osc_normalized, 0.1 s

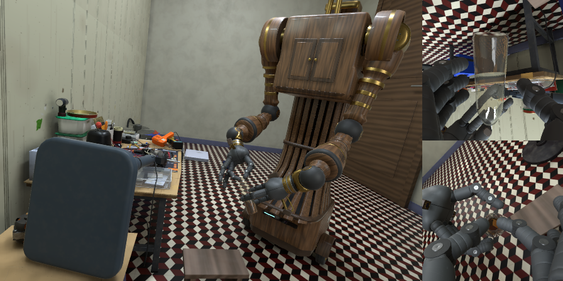R 432 -78 432, 59 62 -51, 41 -78 -48, 8, tips 0 -13 144, 23 79 144, 0 13 145, -23 79 144. L 443 -26 374, 8 -81 -59, 99 0 13, 60, tips 0 40 145, 23 -38 147, 0 -38 147, -23 -38 147. Camera 1212 332 731, -79 -58 -20, -61 78 15

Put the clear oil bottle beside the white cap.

[0.000, 0.000, 0.000, 0.000, 0.000, 0.000, 1.00, 0.000, 0.000, 0.000, 0.000, 0.000, 0.000, 0.000, 0.000, 0.000, 0.000, 0.000, 0.000, 0.000, 0.000, 0.000, 0.000, 0.000, 0.000, 0.08, 0.000, -0.008, -0.001, 0.000, 0.012, 0.001, 0.000, 0.012, 0.001, 0.000, 0.012, 0.001]
